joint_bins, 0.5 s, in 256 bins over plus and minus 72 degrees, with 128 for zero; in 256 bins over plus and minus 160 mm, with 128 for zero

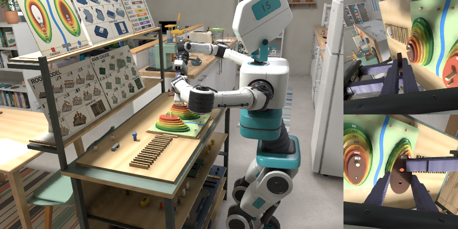R joints 104 32 -86 92 116 -74 -121, 482 -14 1059, 3 51 -86, -2 86 51, 49. L joints 108 54 -105 118 -54 28 50, 447 7 1058, 20 -85 -49, 3 51 -86, 9. Torso joints 327. Base. Camera 8 1482 1574, 30 -88 -38, -95 -31 -4

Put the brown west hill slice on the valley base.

128 128 128 128 128 128 128 78 128 128 128 128 128 128 128 46 128 128 128 128
